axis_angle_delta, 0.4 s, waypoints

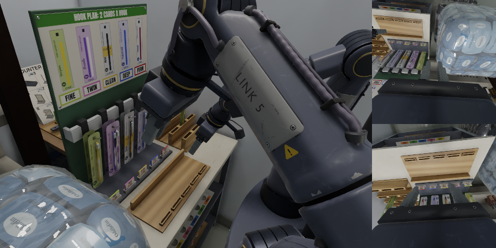R 377 -76 233, 37 0 -93, 0 100 0, 80. L 327 250 485, 40 0 -92, 0 100 0, 17. Base. Camera 124 518 721, 39 -75 -54, -86 -50 8

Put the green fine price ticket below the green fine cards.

done
